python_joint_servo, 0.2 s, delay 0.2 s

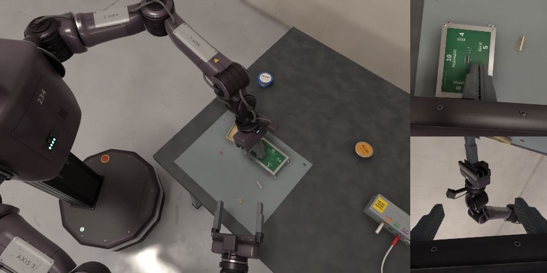R joints 73 27 -72 33 -73 74 164, 636 -109 121, 0 100 1, -91 0 -42, 100. L joints 93 27 -100 70 -53 1 100, 690 86 38, 40 -29 -87, -57 -82 1, 0. Torso joints 611. Camera 594 -269 859, -10 43 -90, 99 15 -3
right.servo_j([1.278, 0.472, -1.260, 0.583, -1.265, 1.286, 2.868])
right.gripper.move(0.100)
left.servo_j([1.619, 0.473, -1.737, 1.221, -0.928, 0.013, 1.745])
left.gripper.move(0.000)
torso.move(0.611)

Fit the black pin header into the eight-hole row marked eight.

right.servo_j([1.278, 0.471, -1.261, 0.582, -1.264, 1.287, 2.869])
left.servo_j([1.615, 0.472, -1.738, 1.218, -0.926, 0.012, 1.743])
